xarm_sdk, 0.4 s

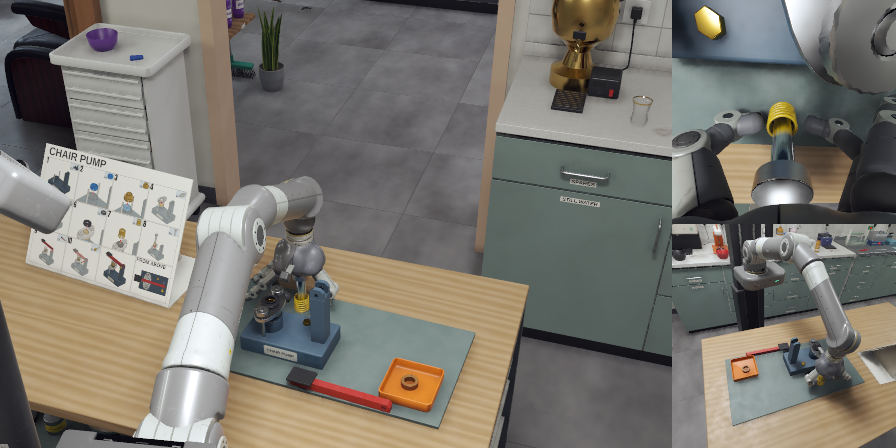R 792 -44 26, 0 1 -100, 23 97 1, 47, tips 0 -36 158, 30 119 162, 0 34 160, -30 125 157. Camera -760 -340 1285, 83 11 -55, 13 -99 -1
arm.set_servo_cartesian([791.6, -43.9, 25.5, 179.4, -0.1, 166.6])
arm.set_gripper_position(263)
arm.move_thumb(0.0, -36.1, 158.1)
arm.move_index(30.3, 119.0, 162.0)
arm.move_middle(0.0, 34.3, 160.4)
arm.move_ring(-30.3, 124.6, 157.1)

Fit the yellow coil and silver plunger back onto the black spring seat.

arm.set_servo_cartesian([791.7, -43.9, 25.7, 179.4, -0.1, 166.6])
arm.set_gripper_position(188)
arm.move_thumb(0.0, -28.4, 158.2)
arm.move_index(30.3, 124.6, 156.5)
arm.move_middle(0.0, 26.7, 160.4)
arm.move_ring(-30.3, 124.9, 157.3)
